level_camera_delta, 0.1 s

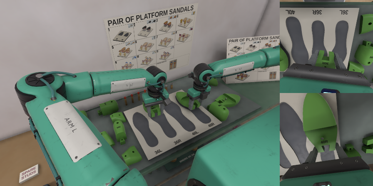R 264 562 560, 0 100 -1, 91 1 42, 59. L 36 509 474, 0 100 0, -97 -1 -25, 53. Base. Camera 614, -5 62 78, 100 8 0

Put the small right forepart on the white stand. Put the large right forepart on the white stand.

R500499500501500500490 L536510503501484499490 B500500500
